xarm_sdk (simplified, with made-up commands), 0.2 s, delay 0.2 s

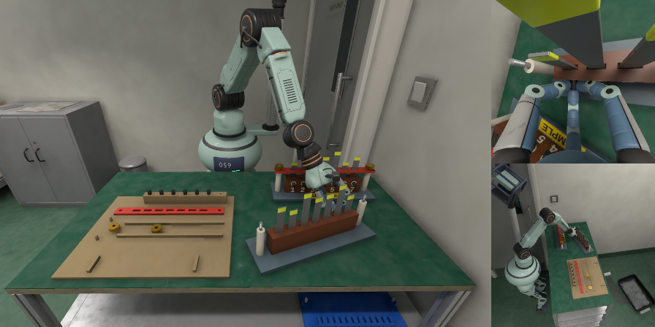R 509 348 58, 36 48 -80, -14 -82 -56, 5, tips 0 -13 146, 10 8 146, -6 3 143. Base. Camera 1039 66 493, -88 1 -47, 1 100 0
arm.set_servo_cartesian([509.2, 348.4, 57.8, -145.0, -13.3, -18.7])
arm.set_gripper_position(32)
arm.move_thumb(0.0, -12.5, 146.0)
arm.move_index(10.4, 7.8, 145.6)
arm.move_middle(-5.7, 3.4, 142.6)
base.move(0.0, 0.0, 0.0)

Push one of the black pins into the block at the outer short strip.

arm.set_servo_cartesian([512.7, 349.5, 56.9, -144.9, -13.4, -18.7])
arm.set_gripper_position(0)
arm.move_thumb(0.0, -5.1, 142.6)
arm.move_index(4.8, -4.3, 140.6)
arm.move_middle(0.6, 0.6, 139.0)
